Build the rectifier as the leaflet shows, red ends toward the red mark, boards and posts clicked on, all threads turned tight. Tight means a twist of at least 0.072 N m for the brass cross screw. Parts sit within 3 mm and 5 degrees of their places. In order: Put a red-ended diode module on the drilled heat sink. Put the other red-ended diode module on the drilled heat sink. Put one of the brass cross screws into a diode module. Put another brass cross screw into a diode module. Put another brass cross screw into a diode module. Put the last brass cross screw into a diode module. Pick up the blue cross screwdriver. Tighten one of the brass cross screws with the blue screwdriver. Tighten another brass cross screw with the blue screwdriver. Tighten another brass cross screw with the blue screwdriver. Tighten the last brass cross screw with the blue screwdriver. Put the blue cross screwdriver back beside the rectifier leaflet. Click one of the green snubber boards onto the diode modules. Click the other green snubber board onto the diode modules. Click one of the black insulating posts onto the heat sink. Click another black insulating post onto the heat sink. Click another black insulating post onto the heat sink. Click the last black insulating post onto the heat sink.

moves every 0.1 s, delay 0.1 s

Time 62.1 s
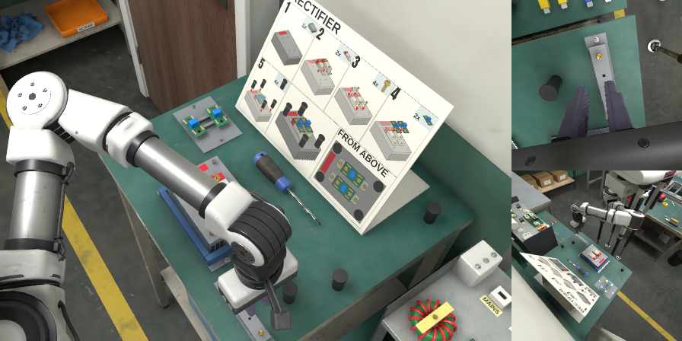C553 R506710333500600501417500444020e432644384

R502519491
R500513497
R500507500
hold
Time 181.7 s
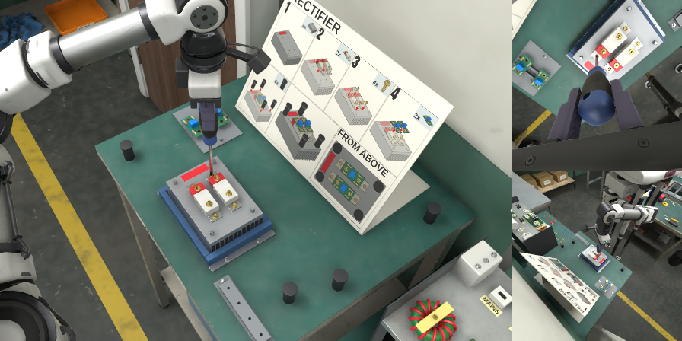C553 R485669403498600501483500401033e404640378

R500501498499562499500e496499498
R500501498499563499500e498503500
R499501498499563499500e496499498
R499501498499563499500e496503500
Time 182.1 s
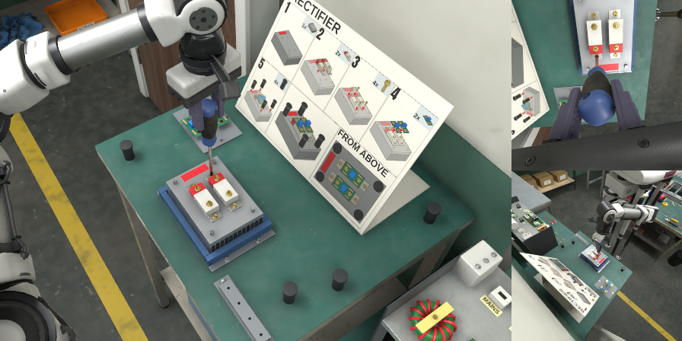C553 R485669402499600501420499440033e404639377

R499501499499562499500e496500499
R499501500498562499500e498504501
R498501500498563499500e497500499
R498501500498563500500
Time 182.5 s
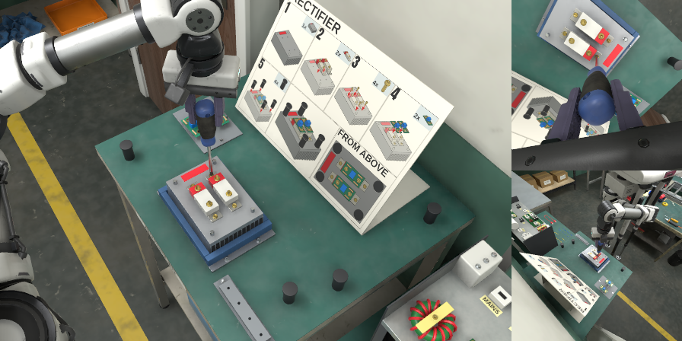C553 R484669402499600501405499533033e402639377

R499501501499559500500e501512505
R500498501499538500500
R500495500499512499500
R501494499500479499500
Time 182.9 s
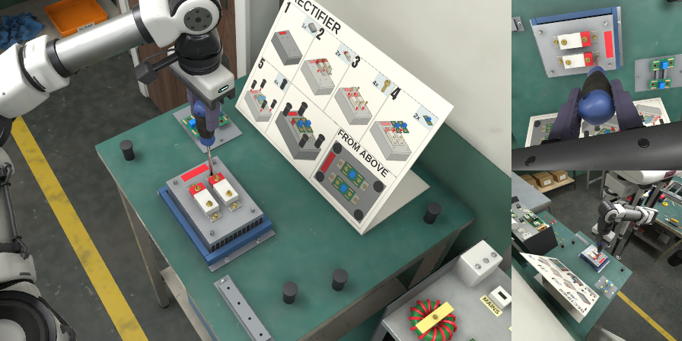C553 R483669403499600501436499577033e403642378

R501497499500454500500
R501499499500440500500
R502500499500438500500
R502499500501438500500e501493497
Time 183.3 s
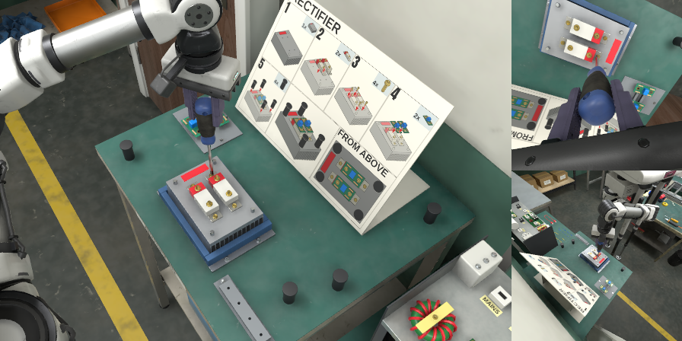C553 R484668402500600500403500525033e402638376

R502499500501437500500e502499500
R502500501501437500500e502501501
R502500502501438500500e502500501
R502500502501438500500e502500501
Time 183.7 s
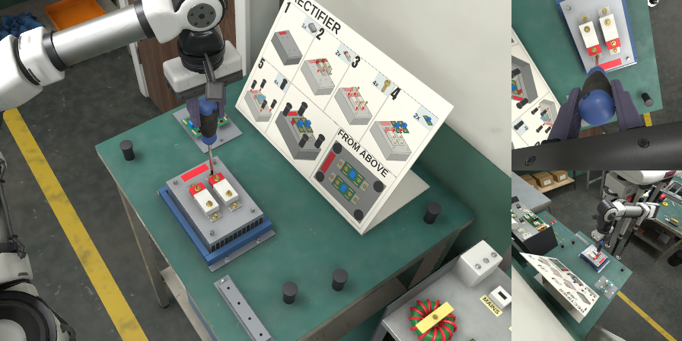C553 R485668402499600501418500443033e403635375

R502500502501438499500e502501501
R501500502500437499500e501502501
R500499502500437500500e501501501
R499500502500437500500e501500501
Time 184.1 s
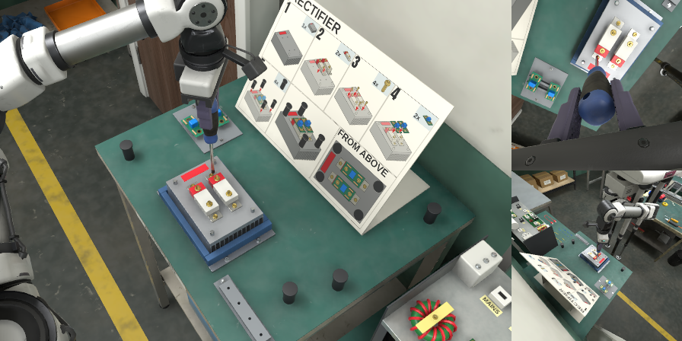C553 R485668403500600500491500400033e404636376

R499500502501438500500e499499499
R499500502501438500500e500500500
R499499502501438500500e500501500
R498500502501437500500e499500500
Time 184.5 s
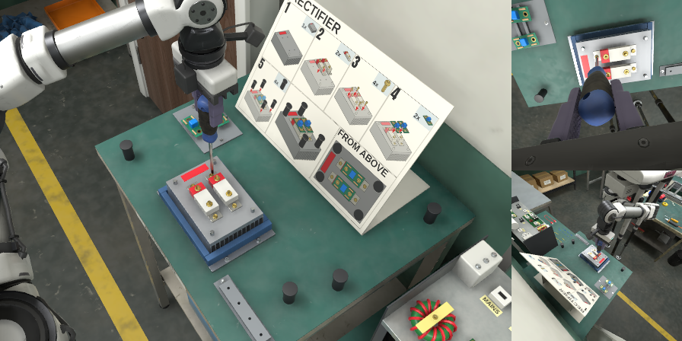C553 R485668404500600500570500429033e404636376

R498500501501437500500e498501500
R497500500500437500500e498499499
R498500499500438500500e498500499
R497500499501438500500e498499498
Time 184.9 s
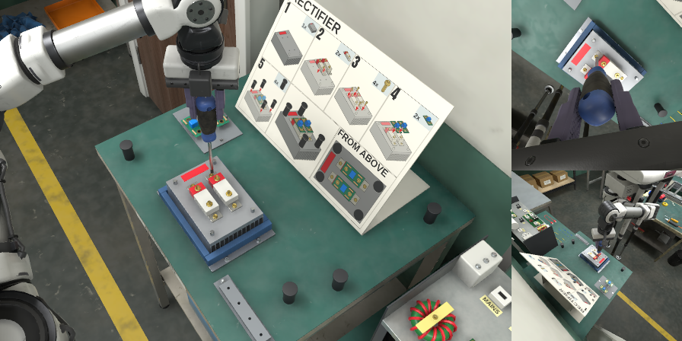C553 R484668404500600500600500508033e403636376

R498500499501442500500e498501500
R499503500500461500500
R500505500
R500505500e499497498
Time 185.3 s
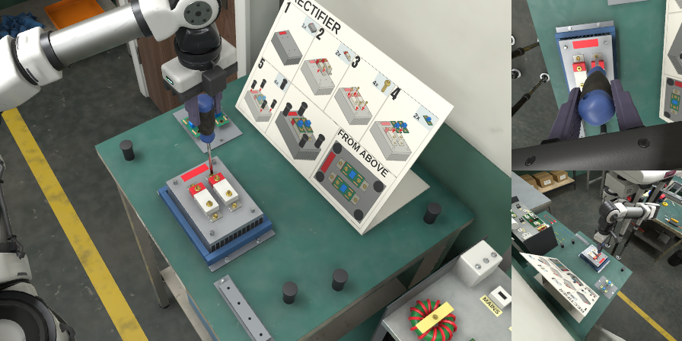C553 R483668404500600500574500567033e402636375

hold
R500501500500500500500
hold
hold
R501501500500524500500
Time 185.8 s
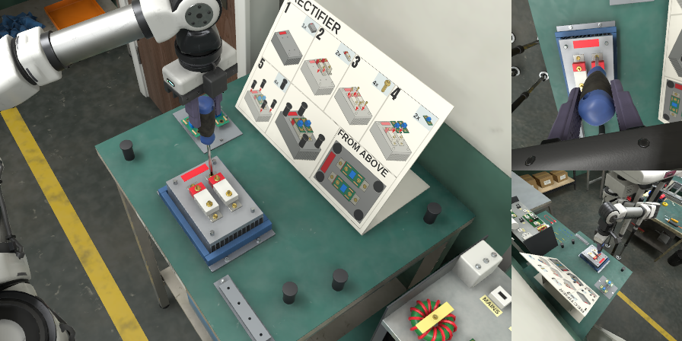C553 R483669404500600500574500568033e402635375

R502501501500548500500
R502501501499562500500e503514507
R502501501499563500500e501507503
R502501500499563499500e501502501
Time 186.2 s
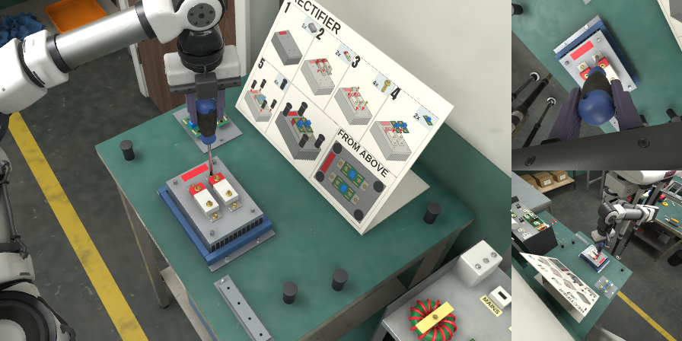C553 R484669404499600500600501500033e403639377

R503501500500563500500e501501501
R503501499499563500500e502504502
R503501499499562499500e500501500
R502501499499562499500e499501500
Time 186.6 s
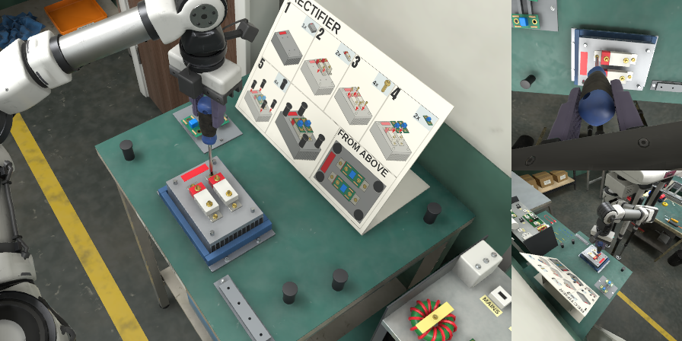C553 R485669404499600500572501431033e404640377

R502501498499562499500e498499499
R501501498499563499500e498503501
R501501498499563499500e497500499
R500501498499563499500
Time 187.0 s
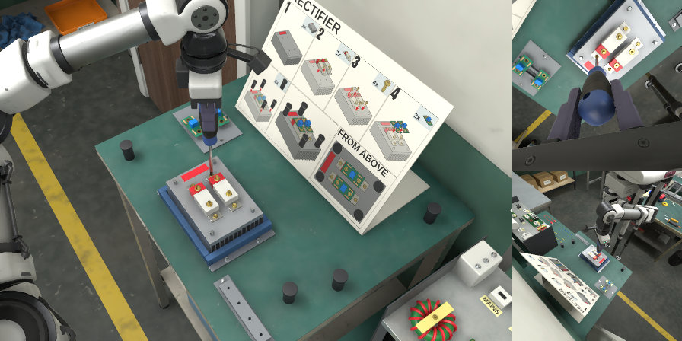C553 R485669403499600500483500401033e404639377

R500501497499563499500e497501499
R500501498499562499500e497503500
R499501498498562499500e495498497
R499501499498563499500e497504500
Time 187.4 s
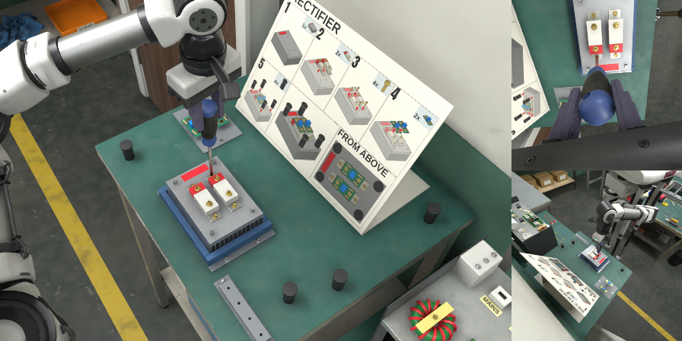C553 R485669402499600501420500440033e404640377

R498501499498563499500e496500498
R498501499498563499500e497504501
R498501500498562499500e496500499
R499501501498562500500e498504501
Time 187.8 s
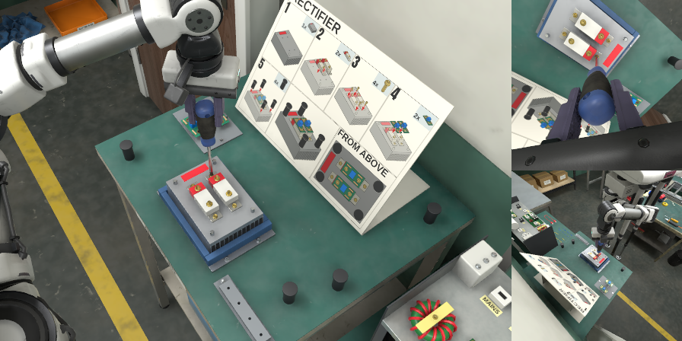C553 R484669402499600501403499523033e403640377

R499501501499558500500
R499498500499539500500
R500495500499513499500
R501495499499479499500
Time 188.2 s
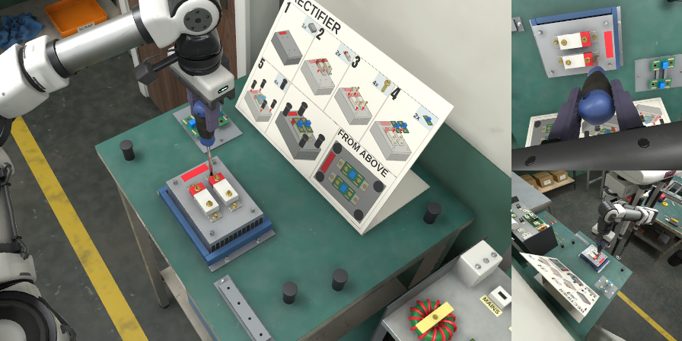C553 R483669403499600501437499578033e403642378

R501497499500453500500
R501499499501440501500
R502499499501438500500
R503499500501437500500e500492496
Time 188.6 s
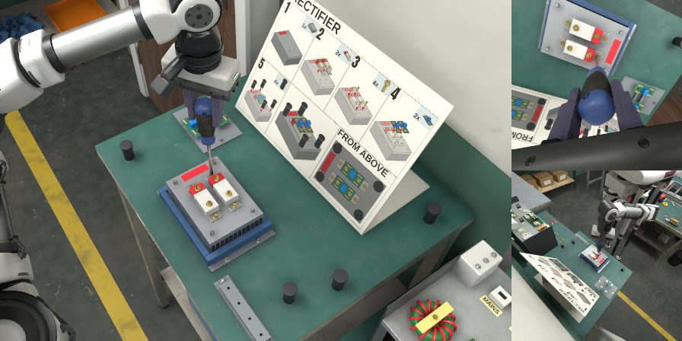C553 R484668402499600501403499526033e402638376

R502500500501437500500e502501501
R502500501500438500500e503504503
R502500501501438499500e502500501
R502500502501438499500e502500501
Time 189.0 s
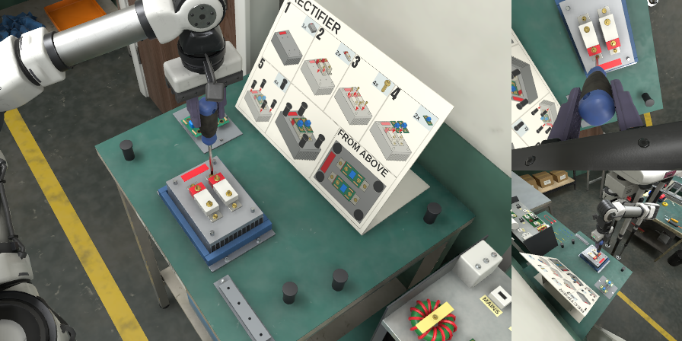C553 R485668402499600500418500443033e403636375

R501500502501437500500e501499500
R501500502500437500500e502500501
R500500502500437500500e501501501
R500499503501438500500e501500500
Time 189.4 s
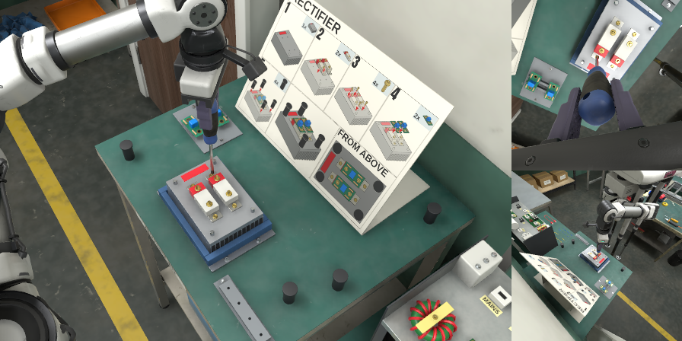C553 R485668403500600500491500400033e404636375

R499499503501438500500e500500500
R499499502501438500500e500499500
R498500502501437500500e499501500
R498500501501437500500e499500499
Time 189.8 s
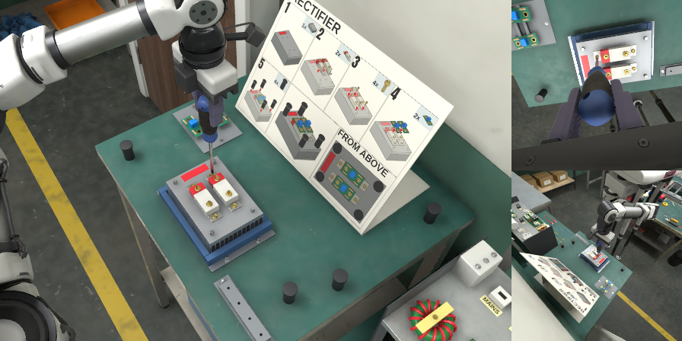C553 R485668404500600501570501428033e404636376

R498500501501437500500e498500499
R498499500501438500500e498499499
R497500500500438500500e497500499
R498500499500438500500e497501499
